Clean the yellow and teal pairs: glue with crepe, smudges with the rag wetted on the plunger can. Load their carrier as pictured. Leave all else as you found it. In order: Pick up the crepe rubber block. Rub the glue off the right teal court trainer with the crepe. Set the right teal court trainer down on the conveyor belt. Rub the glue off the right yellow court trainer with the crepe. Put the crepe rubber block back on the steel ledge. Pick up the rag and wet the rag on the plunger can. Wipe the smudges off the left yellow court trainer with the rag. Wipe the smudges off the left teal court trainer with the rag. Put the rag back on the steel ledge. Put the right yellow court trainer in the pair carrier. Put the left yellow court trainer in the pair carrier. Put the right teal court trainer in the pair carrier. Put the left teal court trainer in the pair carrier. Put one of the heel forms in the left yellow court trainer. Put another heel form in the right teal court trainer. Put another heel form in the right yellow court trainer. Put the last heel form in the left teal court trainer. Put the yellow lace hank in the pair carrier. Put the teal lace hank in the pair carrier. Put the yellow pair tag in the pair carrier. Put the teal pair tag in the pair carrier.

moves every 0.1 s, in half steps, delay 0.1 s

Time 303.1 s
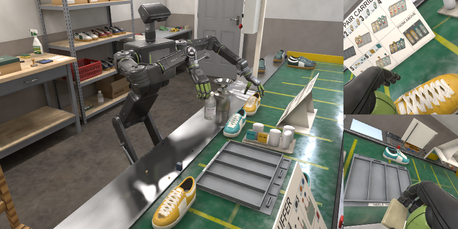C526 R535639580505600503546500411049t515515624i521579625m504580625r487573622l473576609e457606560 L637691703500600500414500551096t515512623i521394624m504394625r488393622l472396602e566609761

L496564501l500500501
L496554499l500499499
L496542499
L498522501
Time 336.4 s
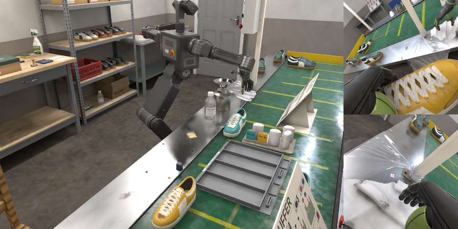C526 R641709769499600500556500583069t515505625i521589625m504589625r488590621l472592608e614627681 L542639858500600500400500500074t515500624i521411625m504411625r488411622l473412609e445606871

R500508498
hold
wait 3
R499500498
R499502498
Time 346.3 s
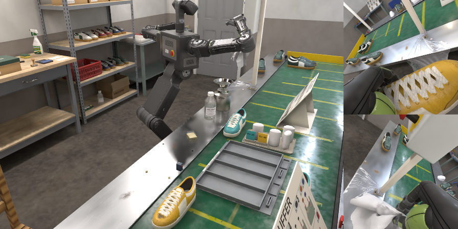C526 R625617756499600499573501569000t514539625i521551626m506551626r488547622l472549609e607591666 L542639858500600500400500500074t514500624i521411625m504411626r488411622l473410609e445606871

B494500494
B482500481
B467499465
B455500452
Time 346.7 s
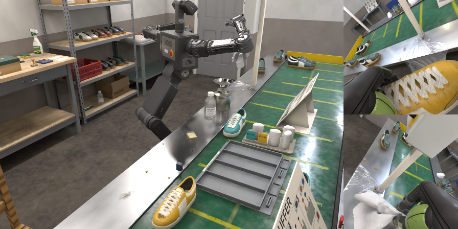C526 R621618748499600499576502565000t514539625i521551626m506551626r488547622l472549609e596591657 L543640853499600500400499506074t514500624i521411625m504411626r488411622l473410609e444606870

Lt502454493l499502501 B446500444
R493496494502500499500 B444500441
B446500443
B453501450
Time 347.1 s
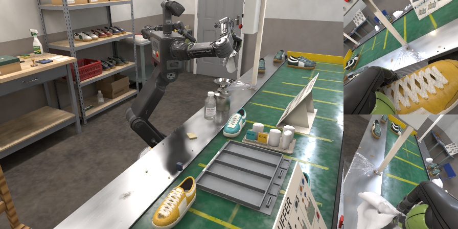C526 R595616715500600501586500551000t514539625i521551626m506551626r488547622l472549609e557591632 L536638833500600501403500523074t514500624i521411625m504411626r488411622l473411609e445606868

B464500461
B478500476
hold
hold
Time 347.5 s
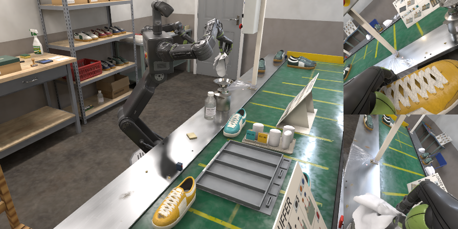C526 R582617704500600501590500544000t514539625i521551626m506551626r488547622l472549609e538591623 L533639826500600500405500530074t514500624i521411625m504411626r488411622l473411609e446606868

R508502502
hold
hold
hold
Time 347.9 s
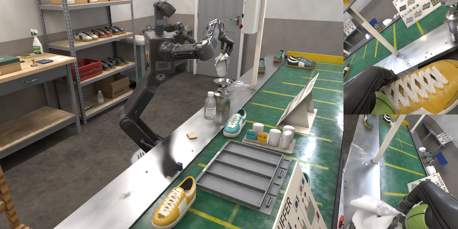C526 R584617705499600500590500544000t514539625i521551626m506551626r488547622l472549609e539591624 L535639827500600500405500530074t514500624i521411625m504411626r488411622l473411609e446606868

Lt503453493
hold
hold
hold
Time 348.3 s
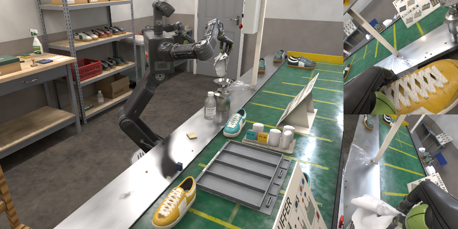C526 R584617705500600500590500544000t514539625i521551626m506551626r488547622l472549609e539591623 L534639827500600500405500530074t515500624i521411625m504411626r488411622l473411609e446606868

hold
hold
hold
hold
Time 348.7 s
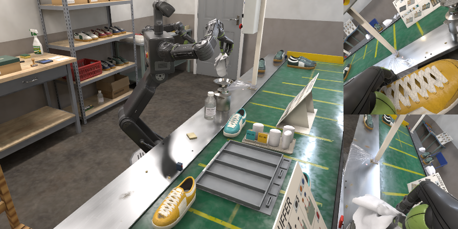C526 R584617705500600500590500544000t514539625i521551626m506551626r488547622l472549609e539591623 L534639827500600500405500530074t515500624i521411625m504411626r488411622l473411609e446606868

hold
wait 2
R499522498
R497552497
R497578497
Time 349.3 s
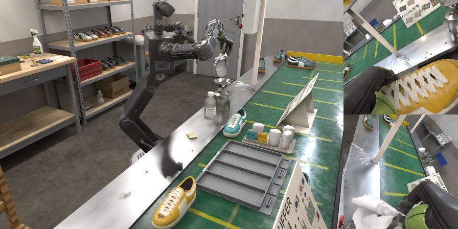C526 R584621705499600500590500544000t514539625i521551626m506551626r488547622l472549609e538594623 L534639827500600500405500530074t515500624i521411625m504411626r488411622l473411609e446606868

R499592496
R499600498
R499602498
R498600500e496530493
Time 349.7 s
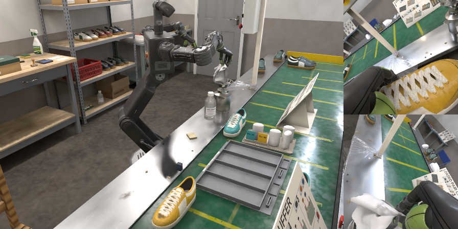C526 R584641705499600500590500544000t514539625i521551626m506551626r488547622l472549609e537601620 L534639827500600500405500530074t515500624i521411625m504411626r488411622l473411609e446606868

R499594498e497526495
R499576498e500520500
R498558500
R498540500 Lt501454492m500513498r500506500l501501500
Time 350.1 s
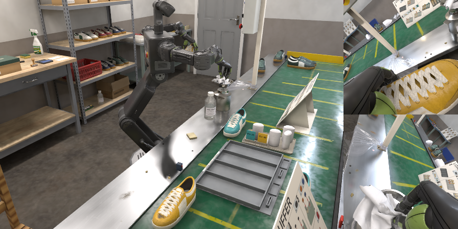C526 R584660704500600500590500544000t514539625i521551626m506551626r488547622l472549609e537606620 L534639827500600500405500530074t515500624i521411625m504411626r488411622l473411609e446606868

R498532500
R499528498
R499528498 Lt501454493l500503501
R499520498
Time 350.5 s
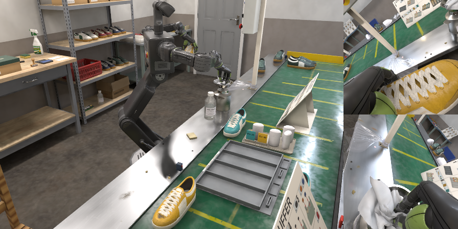C526 R584666704500600500590500544000t514539625i521551626m506551626r488547622l472549609e537608620 L534639827500600500405500530074t515500624i521410625m504411626r488411622l473411609e446606868

hold
Ll500501500
hold
hold
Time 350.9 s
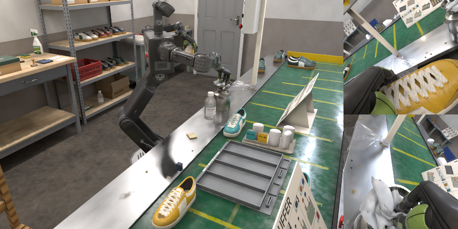C526 R584668705500600500590500544000t514539625i521551626m506551626r488547622l472549609e538609620 L534639827500600500405500530074t515500624i521411625m504411626r488411622l473412609e446606868

Ll500503501
hold
hold
Ll500501500
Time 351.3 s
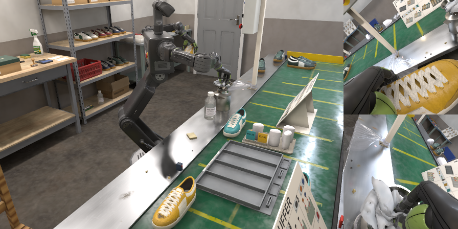C526 R584668705500600500590500544000t514539625i521551626m506551626r488547622l472549609e538609620 L534639827500600500405500530074t515500624i521411625m504411626r488411622l473412609e446606868

hold
R499494498
R499468498 Ll500503501
R499440498
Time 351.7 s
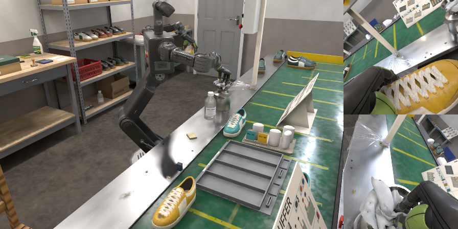C526 R584666704500600500590500544000t514539625i521551626m506551626r488547622l472549609e537608620 L534639827500600500405500530074t515500624i521411625m504411626r488411622l473412609e446606868

R499412498
R499394496500502500500 Lt500453493l500501500
R498388489500504500500e494462499
R500396475500508500500e487464495
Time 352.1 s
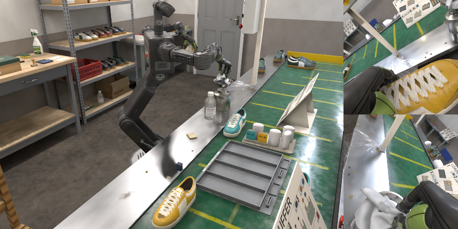C526 R584647704500600500590500543000t514539625i521551626m506551626r488547622l472549609e536601620 L534639827500600500405500530074t515500624i521411625m504411626r488411622l473412609e446606868

R500414451500518500500 Ll500503501
R499446428500528502500
R499482411500534500500
R500514405500536500500
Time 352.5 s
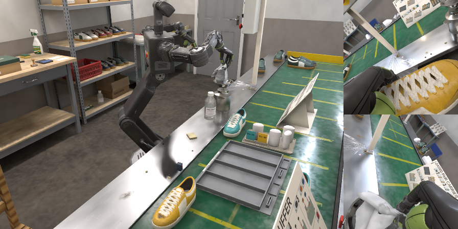C526 R584632692500600500596500529000t514539625i521551626m506552626r488547622l472549609e528600615 L534639827500600500405500530074t515500624i521411625m504412626r488411622l473412609e446606868

R500540405500536500500
R499556409500534502500 Ll500501500
R497568417500532502500
R500574424498530500500
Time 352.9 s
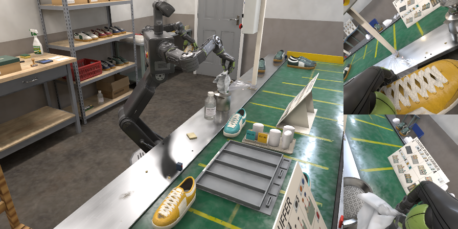C526 R584641672499600501600501503000t514539625i521551626m506552626r488547622l472549609e514606608 L534639826500600500405500530074t515500624i521411625m504412626r488411622l473412609e445606868

R499576428498528500500 Ll500503501
R499570434500526500500
R501558447500522500500
R498538465500514500500
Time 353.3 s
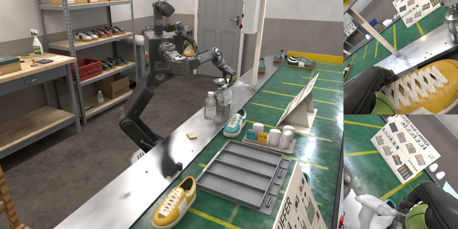C526 R584657657499600501598501483000t513539624i521551626m506552626r488547622l472549609e505608606 L534639826500600500405500530074t515500624i521411625m504412626r488411622l473412609e446606868

R500518484498506500500
hold
hold
Ll500502500
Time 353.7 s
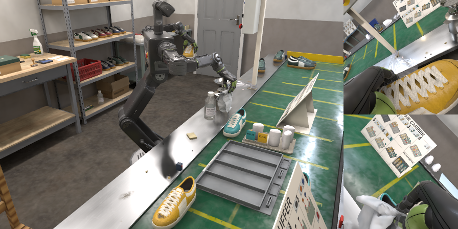C526 R584661654500600500598500478000t513539624i521551626m506552626r488547622l472549609e504608606 L534639826500600500405500530074t515500624i521411625m504412626r488411622l473412609e446606868

hold
hold
hold
Ll500503501
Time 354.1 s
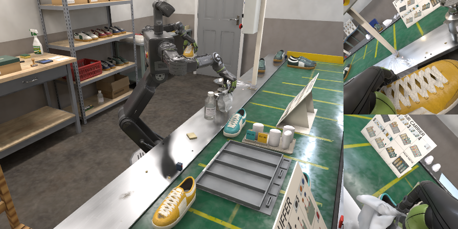C526 R584661654500600500598500478000t513539624i521551626m506552626r488547622l472549609e504608606 L534639826500600500405500530074t515500624i521411625m504412626r488411622l473412609e446606868

hold
hold
R500498500
B501498497
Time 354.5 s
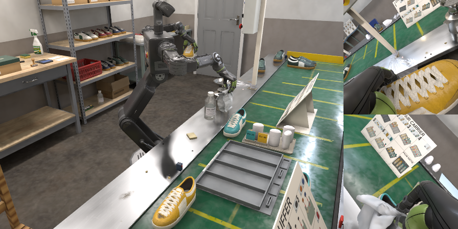C526 R584661654500600500598500479000t513539624i521551626m506552626r488547622l472549609e504608606 L534639826500600500405500530074t515500624i521411625m504412626r488411622l473412609e446606868

B504493489
B507485477
B510477465
B514469454
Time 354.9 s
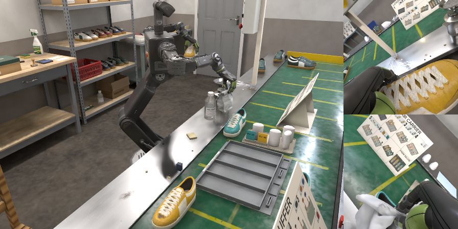C526 R582660646500600499597500474000t513539624i521551626m506552626r488547622l472549609e499608599 L540639821500600500406500535074t515500624i521411626m504412626r488411622l473412609e458606864

R504504493 B517463445
B518458437
B519454431
B521451426
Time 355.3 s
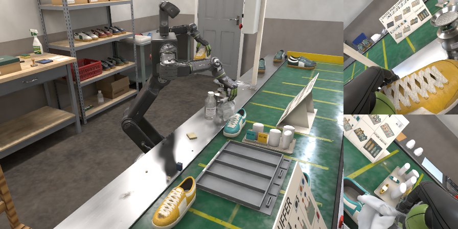C526 R576661612499600500591501458000t513539624i521551626m506552626r488547622l472549609e485608580 L565639791500600500414500550074t515500624i521411625m504412626r488411622l473412609e492606848

B522448423
B522447421
B521447421
B521449424
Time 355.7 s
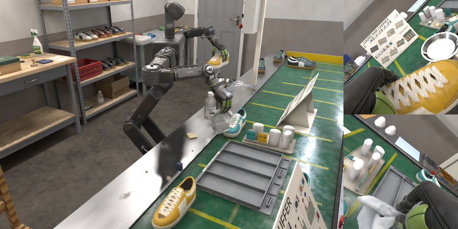C526 R558661570499600500578501438000t513539624i521550626m506552626r488547622l472549609e461608560 L588639747500600500427500569074t515500624i521411625m504412626r488411622l473412609e530606819

B520452428
B519456434
B517461441
B515467450
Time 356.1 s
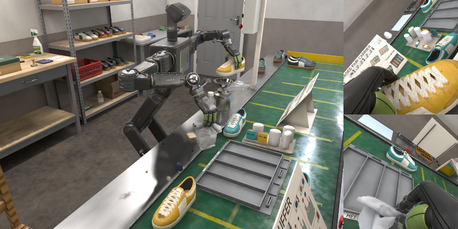C526 R532661537500600500564501423000t513539624i521550626m506552626r488547622l472549609e437608548 L599639703500600501443500582074t515500624i521411625m504412626r488411622l473412609e557606788

B512473459
B509480470
B505488482
hold
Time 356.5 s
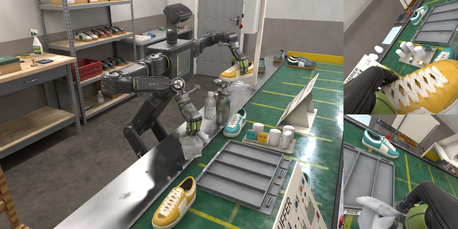C526 R516661521500600501555501416000t513539624i521550626m506552626r488547622l472549609e425608544 L601639679500600501453499588074t515500624i521411625m504412626r488411622l473412609e567606771

hold
hold
hold
hold
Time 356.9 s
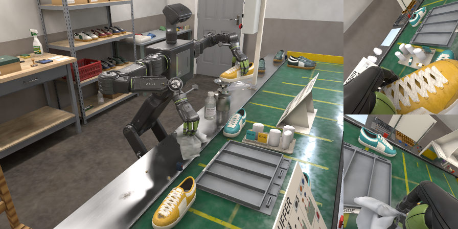C526 R516661522500600500555500416000t513539624i521550626m506552626r488547622l472549609e425608544 L601639680500600500453500588074t515500624i521411625m504412626r488411622l473412609e567606771

hold
hold
hold
hold
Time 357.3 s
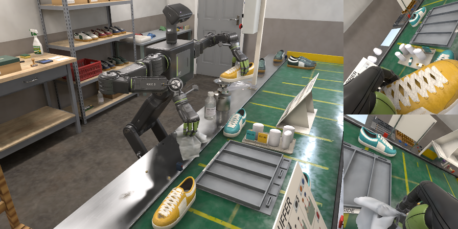C526 R516661521500600500554500416000t513539624i521550626m506552626r488547622l472549609e425608543 L601639679500600500453500588074t515500624i521411625m504412626r488411622l473412609e567606771

hold
hold
hold
hold
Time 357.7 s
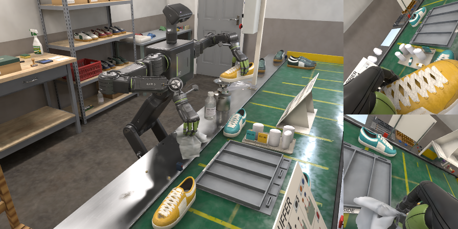C526 R516661521500600500554500416000t513539624i521550626m506552626r488547622l472549609e425608543 L601639679500600500453500588074t515500624i521411626m504412626r488411622l473412609e567606771

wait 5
Ll499502501
hold
hold
Ll500501500
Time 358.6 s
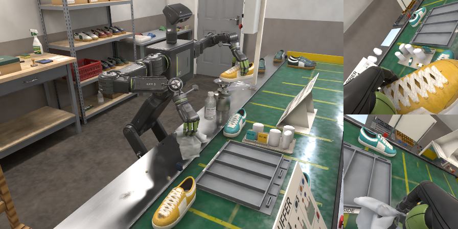C526 R516661521500600500554500416000t513539624i521550626m506552626r488547622l472549609e425608543 L601639679500600500453500588074t515500624i521411625m504412626r488411622l472412610e567606771

hold
hold
Ll500502501
hold
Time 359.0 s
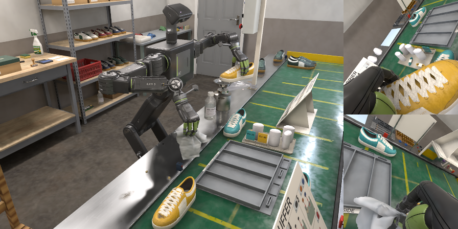C526 R516661521500600500554500416000t513539624i521550626m506552626r488547622l472549609e425608543 L601639679500600500453500588074t515500624i521411625m504411626r488411622l472411609e567606771

hold
Lt500453493l500501500
hold
hold
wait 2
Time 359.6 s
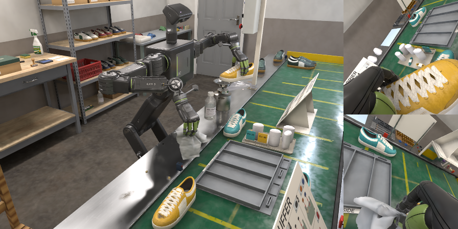C526 R516661521500600500554500416000t513539624i521550626m506552626r488547622l472549609e425608543 L601639679500600500453500588074t515500624i521411626m504412626r488411622l472412610e567606771

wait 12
Ll501500500
hold
hold
hold
hold
R485502484500508500500
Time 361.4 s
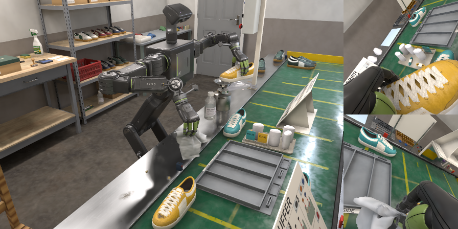C526 R516661521500600500554500416000t513539624i521550626m506552626r488547622l472549609e425608543 L601639679500600500453500588074t514500624i521411626m504412625r488411622l473411609e567606771

R470504464500518500500
R457508448500526500500
R449510438500532500500
R444510433500536500500
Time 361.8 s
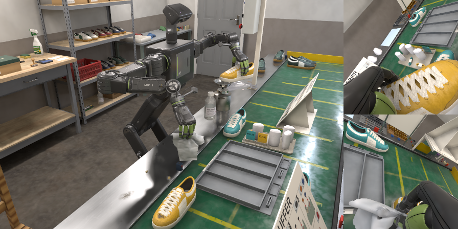C526 R509663513500600500542501409000t513539624i521550626m506552626r488547622l472549609e422608546 L601639679500600500453500588074t514500624i521411626m504412625r488411622l473411609e567606771

R443510431500536500500
R443512431500534500500
R444510433498534500500
R446510433498534500500
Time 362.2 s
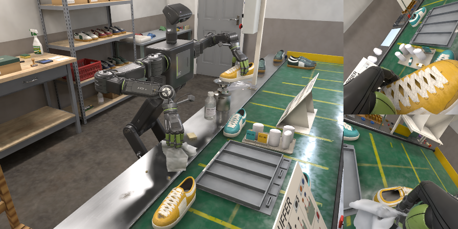C526 R497665498500600501517501401000t512539624i521550626m506552626r488547622l472549609e420607548 L601639679500600500453500588074t514500624i521411626m504412625r488411622l473411609e567606771

R447510438500532500500
R457508448500526502500e505504497
R470504464500520502500e505506495
R484502482498512500500t509543475e503504497
